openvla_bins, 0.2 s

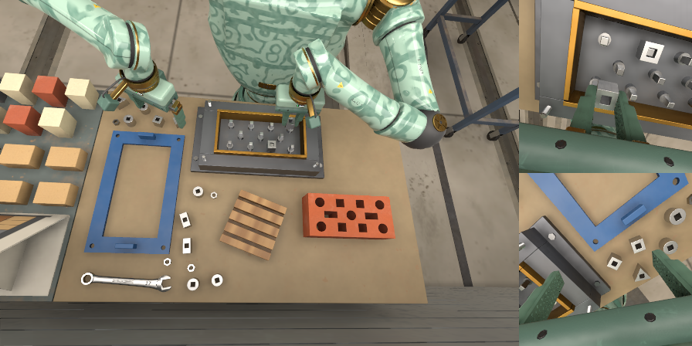R -249 -152 610, -10 32 94, -90 -43 5, 110. L 87 -145 676, -10 33 94, -99 -6 -9, 23. Base. Camera 691, 10 -32 -94

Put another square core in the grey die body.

128 128 128 128 128 128 255 104 120 128 128 128 128 35 128 128 128
